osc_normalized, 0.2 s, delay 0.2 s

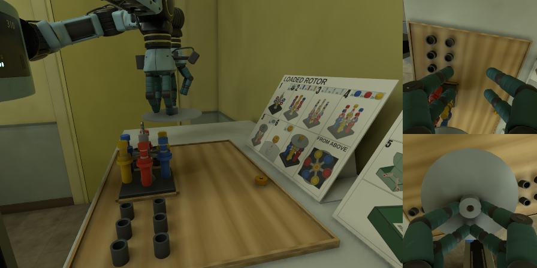R 470 -87 210, 1 0 -100, -25 -97 -1, 23, tips 18 -19 130, 19 20 131, -19 6 126, -19 -6 127. L 517 127 228, 0 0 -100, 99 14 0, 44, tips 18 30 131, 19 -30 131, -19 -30 131, -19 30 131. Base. Camera 449 -638 301, 19 94 -28, 98 -21 -3

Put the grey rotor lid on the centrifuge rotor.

[-0.068, 0.005, -0.043, 0.000, 0.000, 0.000, 0.86, 0.000, 0.000, 0.000, 0.000, 0.000, 0.000, 0.000, 0.000, 0.000, 0.000, 0.000, 0.000, -0.002, -0.002, 0.001, 0.000, 0.000, 0.000, 0.20, 0.000, 0.000, 0.000, 0.000, 0.000, 0.000, 0.000, 0.000, 0.000, 0.000, 0.000, 0.000, 0.000, 0.000, 0.000]
